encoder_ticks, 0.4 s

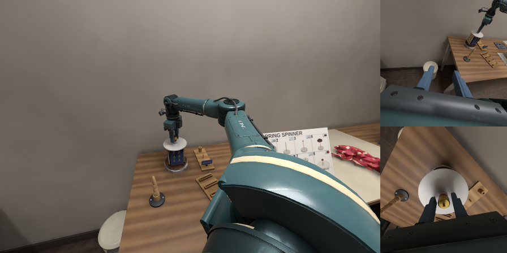R joints 101 64 -107 62 -84 87 -13, 499 -538 1056, -1 -2 -100, 18 -98 2, 36. L joints 42 32 -8 118 -101 92 -10, 469 144 1200, 40 -72 -56, -87 -49 1, 45. Torso joints 479. Base. Head -56 26. Camera 81 -76 1437, 50 -74 -45, -83 -56 0
3203,2775,834,2754,1095,3038,1897,36,2528,2417,1958,3395,895,3100,1929,45,479,0,0,2048,1413,2349

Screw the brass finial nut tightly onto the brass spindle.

3198,2774,832,2750,1099,3035,1316,36,2528,2417,1959,3395,895,3100,1929,45,479,0,0,2048,1414,2349
